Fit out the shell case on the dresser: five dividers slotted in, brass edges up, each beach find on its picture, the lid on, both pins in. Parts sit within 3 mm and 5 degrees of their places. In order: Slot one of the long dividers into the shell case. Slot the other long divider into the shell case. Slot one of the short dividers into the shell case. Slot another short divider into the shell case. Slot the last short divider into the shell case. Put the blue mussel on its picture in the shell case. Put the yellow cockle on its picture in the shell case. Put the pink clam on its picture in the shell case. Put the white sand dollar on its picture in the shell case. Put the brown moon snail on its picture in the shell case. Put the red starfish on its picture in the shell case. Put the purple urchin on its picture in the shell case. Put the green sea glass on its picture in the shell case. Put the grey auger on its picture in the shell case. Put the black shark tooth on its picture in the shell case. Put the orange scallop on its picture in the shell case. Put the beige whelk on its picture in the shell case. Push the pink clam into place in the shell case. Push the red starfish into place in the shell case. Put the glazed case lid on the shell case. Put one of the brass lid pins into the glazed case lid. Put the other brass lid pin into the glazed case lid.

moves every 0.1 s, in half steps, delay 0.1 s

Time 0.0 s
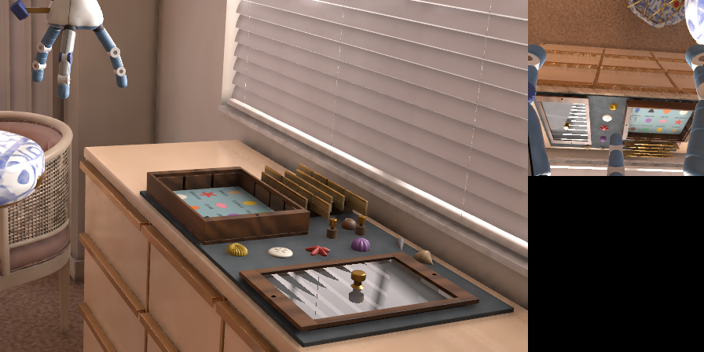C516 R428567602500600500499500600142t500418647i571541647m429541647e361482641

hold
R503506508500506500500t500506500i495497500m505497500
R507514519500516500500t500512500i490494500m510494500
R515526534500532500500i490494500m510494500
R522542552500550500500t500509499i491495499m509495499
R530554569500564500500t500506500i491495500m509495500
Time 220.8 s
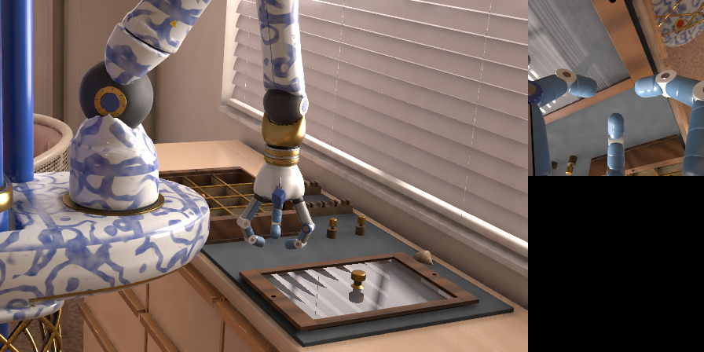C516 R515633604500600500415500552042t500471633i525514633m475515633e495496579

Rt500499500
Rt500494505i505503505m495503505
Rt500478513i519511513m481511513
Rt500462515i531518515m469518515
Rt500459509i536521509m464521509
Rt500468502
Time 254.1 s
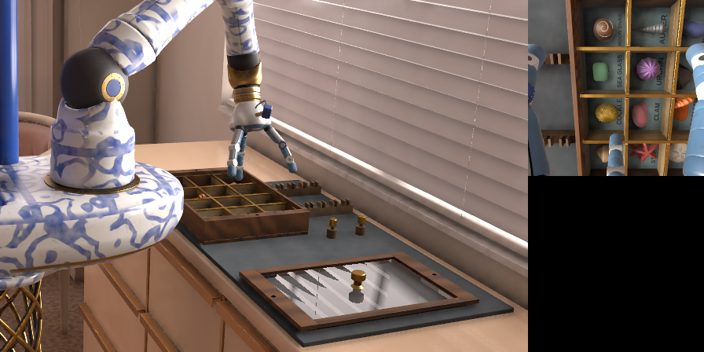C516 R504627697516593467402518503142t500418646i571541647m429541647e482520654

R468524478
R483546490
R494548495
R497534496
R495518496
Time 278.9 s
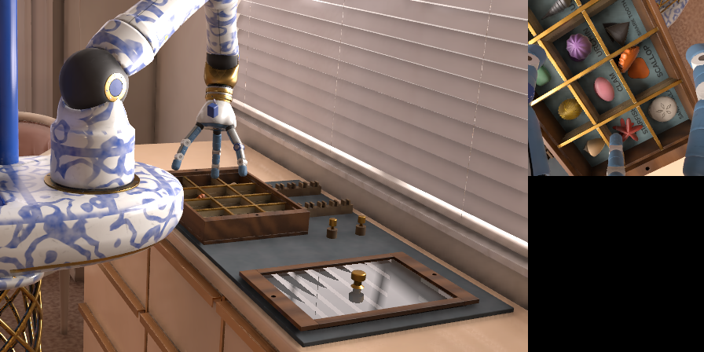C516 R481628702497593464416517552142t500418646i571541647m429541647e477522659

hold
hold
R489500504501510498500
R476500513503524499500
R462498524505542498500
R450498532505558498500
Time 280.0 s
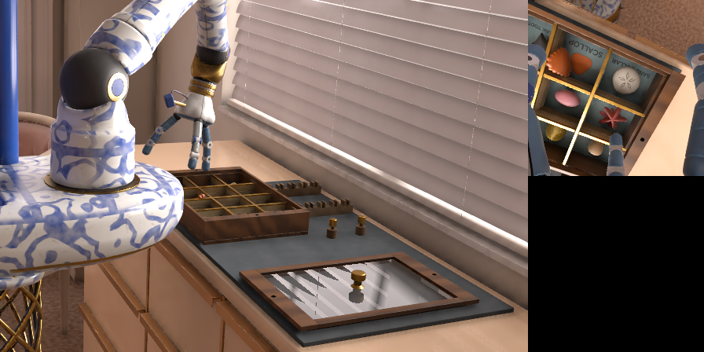C516 R462627713477594476471516594142t500418646i571541647m429541647e472521662

R461518522497544507500
R479536512497524505500
R494550504
R498546499
R501532498
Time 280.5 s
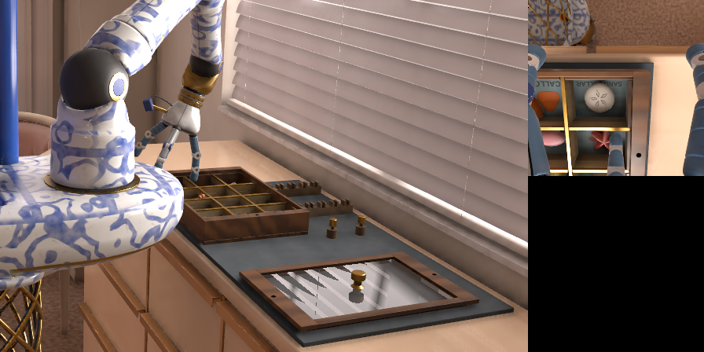C516 R453634719466593483503519598142t500418646i571541647m429541647e471526666

R503516495
R505504489
R506500487
R505500489
hold
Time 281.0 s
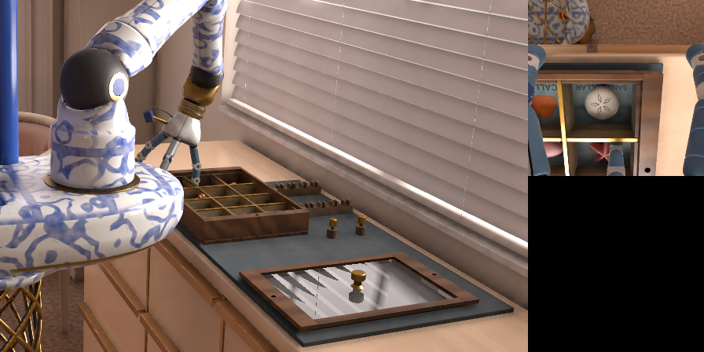C516 R453639717466593483503519598142t500418646i571541647m429541647e472527666

R499496497
R498488499
R499480502
R501464503
R500452500
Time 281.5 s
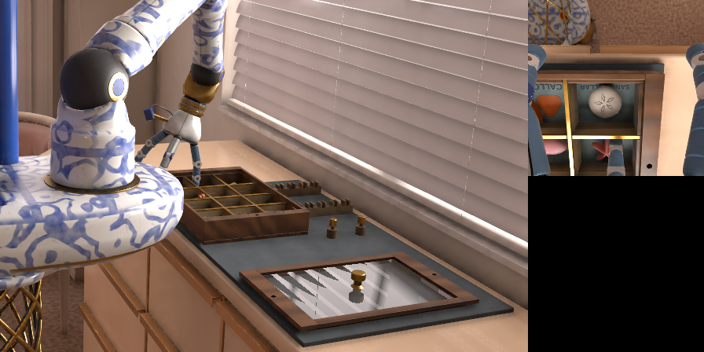C516 R454636716466593484503519598142t500418646i571541647m429541647e472526665

R501454498
R501466498
R500482500
hold
hold
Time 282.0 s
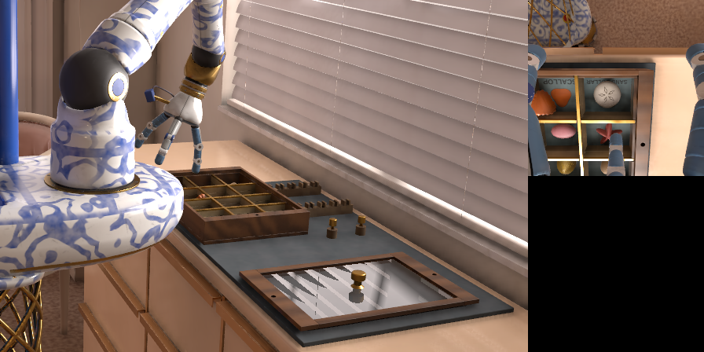C516 R454627716466593484503519598142t500418646i571541647m429541647e471520661

hold
R506500511501512498500
R510500527501526498500
R515500544501544498500
R519502559501556498500
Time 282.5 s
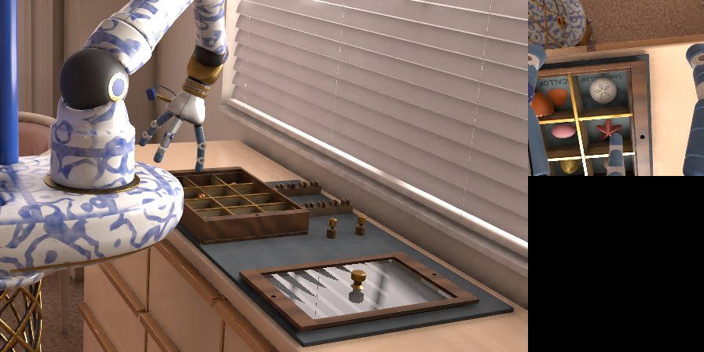C516 R455627720465593488517519597142t500418646i571541647m429541647e471520662

R517508559500556500500
R516518547501546503500
R508536526501526503500
R503552508502510501500
R500548500
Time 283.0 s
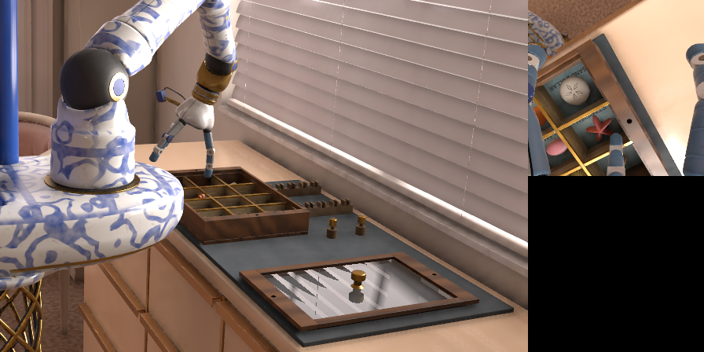C516 R458633732462593501552520583142t500418646i571541647m429541647e472526666

R501532498
R500516496
R500506491
R501500489
R502500492
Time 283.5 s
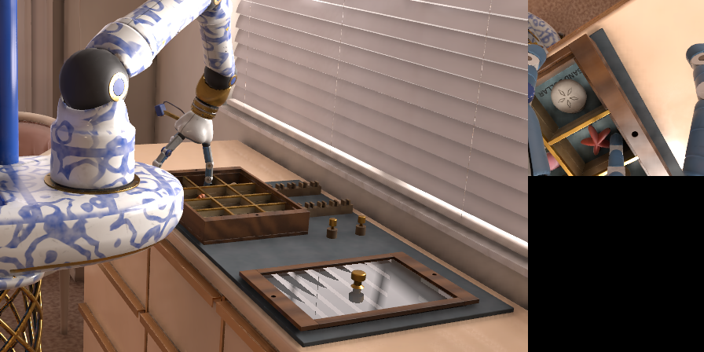C516 R458639731462593502552519583142t500418646i571541647m429541647e473530667

R500500496
R499498497
R500490500
R501478503
R502462501
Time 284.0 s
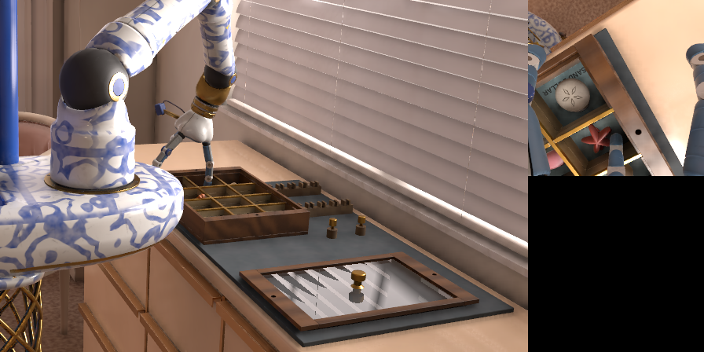C516 R459638731463593502552519583142t500418646i571541647m429541647e473529666

R501452498
R499456497
R500466500
R500480500
hold
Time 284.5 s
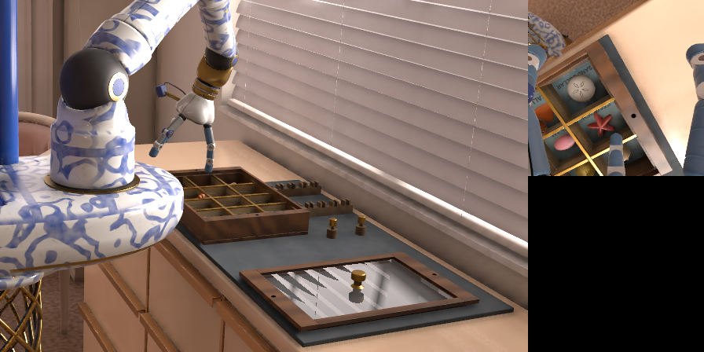C516 R459627730463593502552519583142t500418646i571541647m429541647e472523663

hold
hold
R507498494502488496500
R515498487505474494500
R524498478508454488500
R533500471509438485500
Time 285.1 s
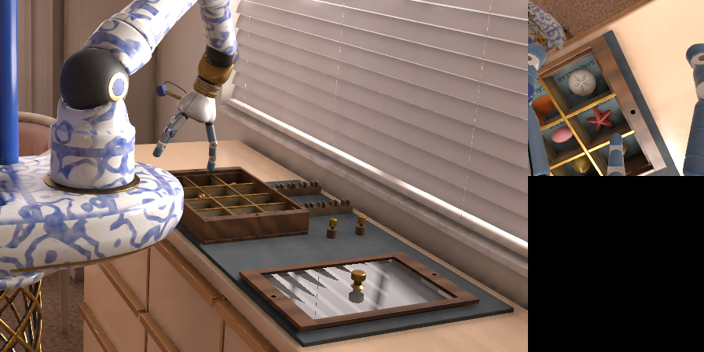C516 R460627729465594501544516588142t500418646i571541647m429541647e472522663

R538500465508428484500
R542500462505420485500
R544498463502418486500
R544498463499418488500
R543500460495418491500
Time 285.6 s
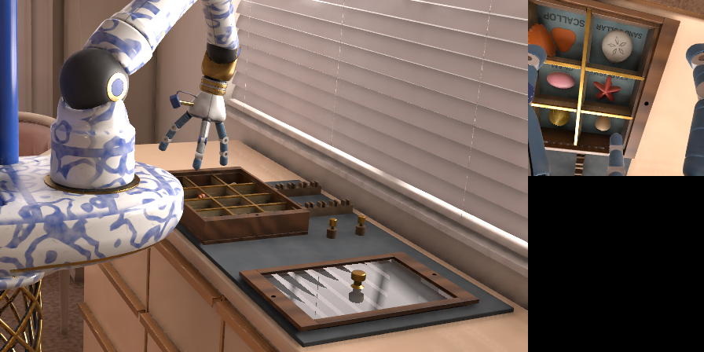C516 R471627720482598489479507597142t500418646i571541647m429541647e473520660

R543500460493416492500
R542500462490416493500
R542500462486418496500
R542500462481420498500
R541502464480424500500
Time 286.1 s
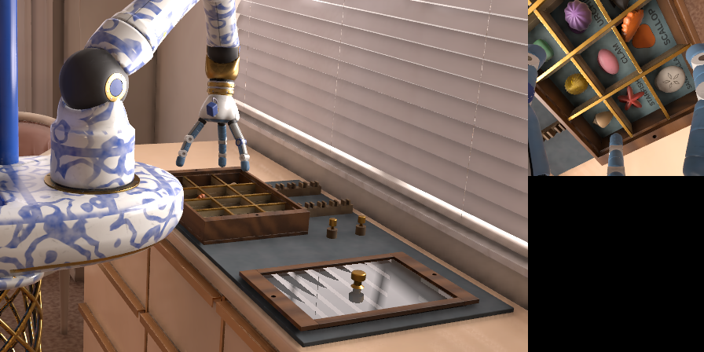C516 R484627709502597476416514553142t500418646i571541647m429541647e476519658

R534512470482438500500
R524522476486454502500
R512538488491476500500
R504550497
R500544500
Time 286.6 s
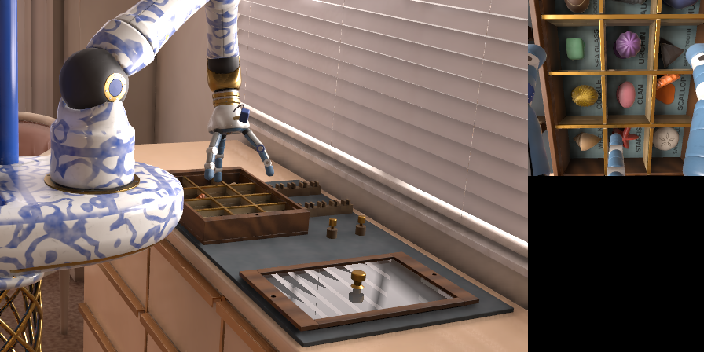C516 R492632702515593467402517504142t500418646i571541647m429541647e478522659

R498530499500500500500
R495514502
R495504506
R495500506
R495498506
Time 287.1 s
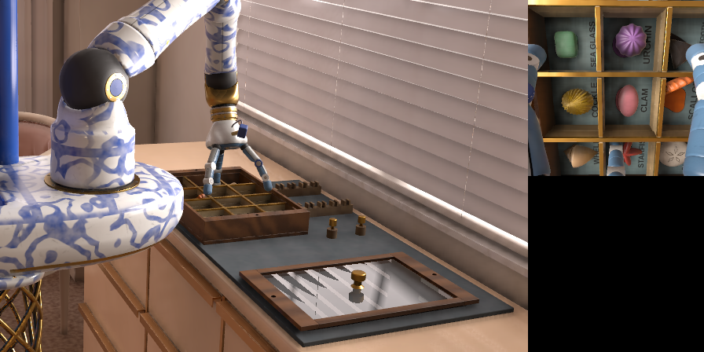C516 R492639702515593467402517503142t500418646i571541647m429541647e478527662

R496498505
hold
R501490498
R502478496
R501464498
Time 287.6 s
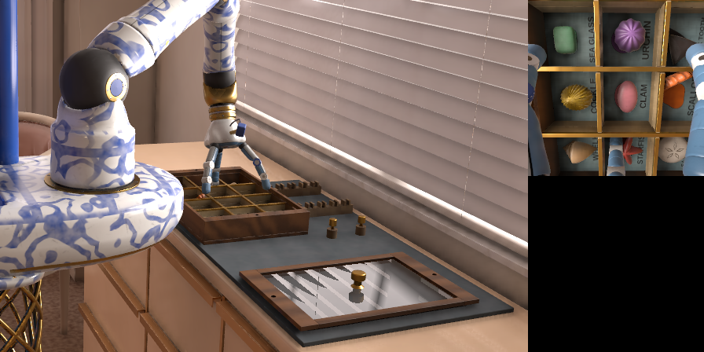C516 R491638703515593467402517503142t500418646i571541647m429541647e478527662

R499454502
R499456502
R500466500
R500480500
hold
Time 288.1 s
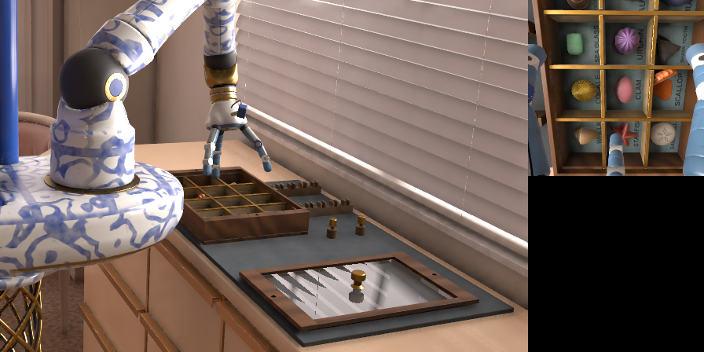C516 R491628703515593467402517503142t500418646i571541647m429541647e476521659

hold
hold
R495500506505514498500
R489498515511530496500
R481498526517548492500
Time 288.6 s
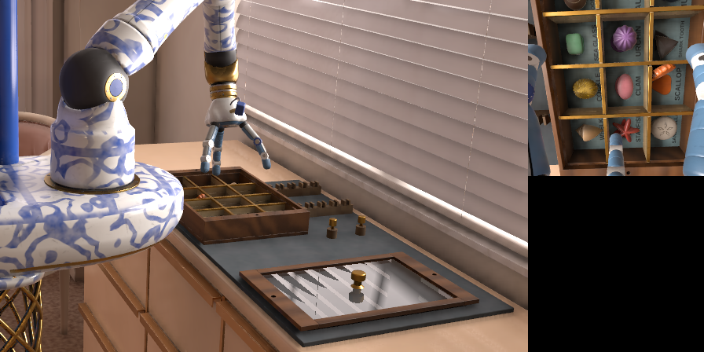C516 R490627704514594468402518511142t500418646i571541647m429541647e476520659

R473498534523566493500
R467498538525580494500
R465498541523584498500
R464500543520586500500
R464500543519588502500
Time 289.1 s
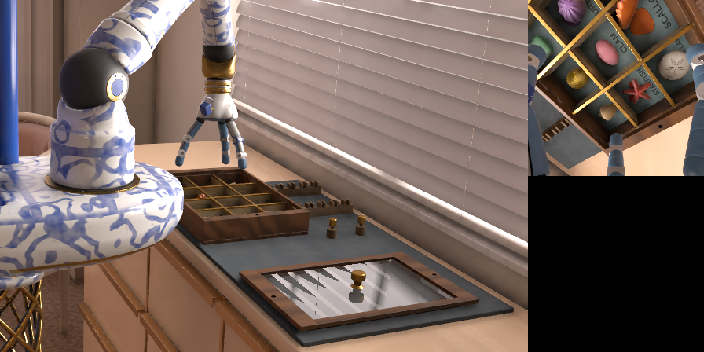C516 R481627715501598482433514573142t500418646i571541647m429541647e473519659

R467498542517588506500
R465498541514588509500
R467500542510588511500
R464500543508588515500
R466500539507588519500
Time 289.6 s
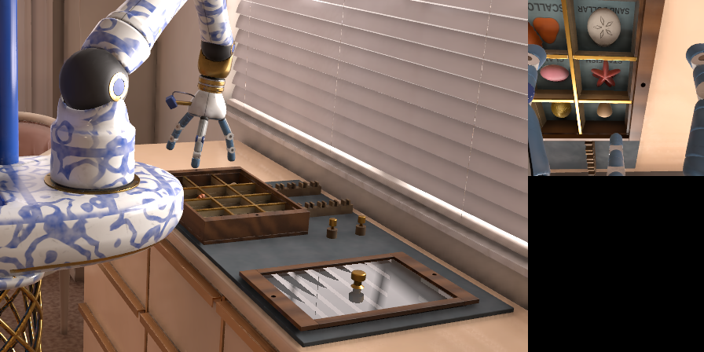C516 R471627727486599499511503599142t500418646i571541647m429541647e469518661

R466500539504586520500
R465500541501586522500
R465502541499584526500
R473508534498570523500
R479518526498552519500
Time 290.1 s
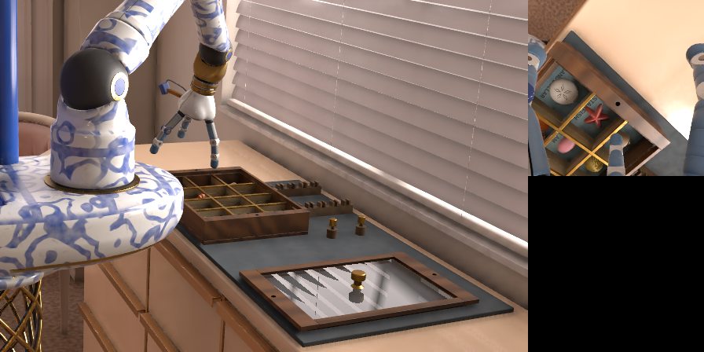C516 R461627738473595516578512561142t500418646i571541647m429541647e467520663

R487538514499528513500
R496552503
R501546498502500501500
R499532497
R500516496
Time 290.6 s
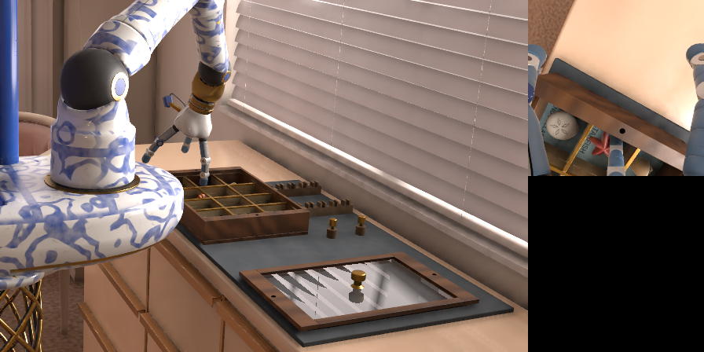C516 R459638741469593520587519546142t500418646i571541647m429541647e469526667

R503504493
R506498492
R505498494
hold
hold
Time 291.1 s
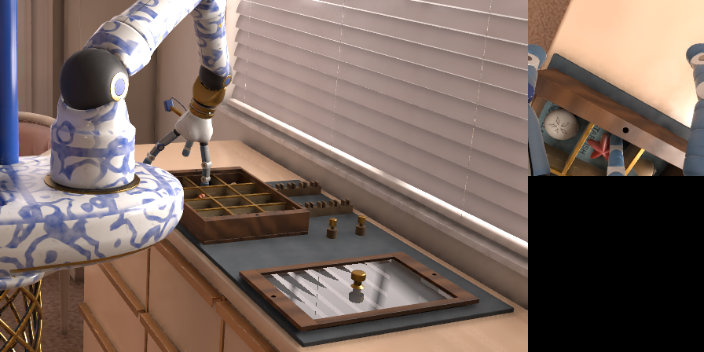C516 R460639740469593520587519546142t500418646i571541647m429541647e470527667

R499490502
R499478502
R498464499
R499454497
R501454498
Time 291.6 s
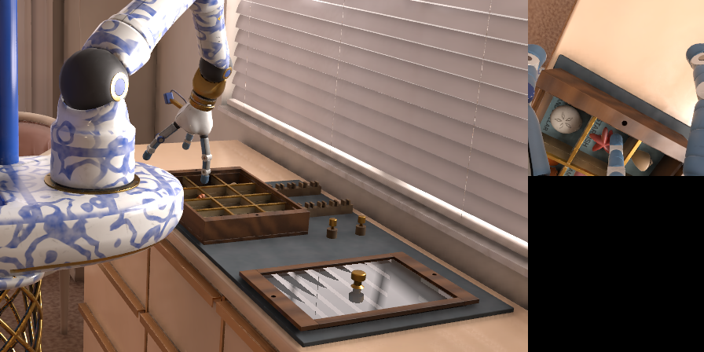C516 R460633740469593520587519546142t500418646i571541647m429541647e469524666

R502464501
R502482501
R500494500
hold
hold
R499500488499490497500
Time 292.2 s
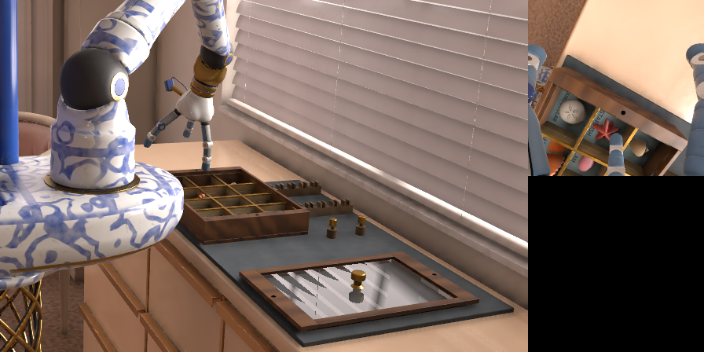C516 R460627740469593520587519546142t500418646i571541647m429541647e468520663

R498500475499476497500
R496498456498458495500
R496498438498442495500
R494498429497432496500
R494500427496428498500
